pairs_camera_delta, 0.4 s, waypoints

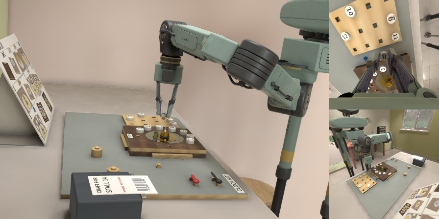R -1 1 1267, -12 96 24, 99 14 -6, 21. Base. Camera 383, 11 -97 -24

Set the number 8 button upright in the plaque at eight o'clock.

position x=+34 y=+24 z=-108 rotation rx=-4.7 ry=+37.1 rz=+8.7 grip=-21 | base forward=+0 left=+0 turn_left=+0.0
